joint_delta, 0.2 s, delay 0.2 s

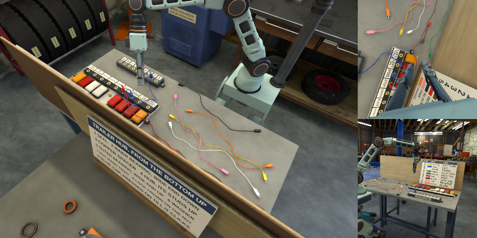R joints 41 27 -13 72 33 82 -5, 485 -346 220, 38 24 -89, 70 56 45, 28. Torso joints 251. Base. Camera 941 139 836, -50 -31 -81, -56 83 3

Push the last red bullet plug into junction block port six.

R453534503489523541682500
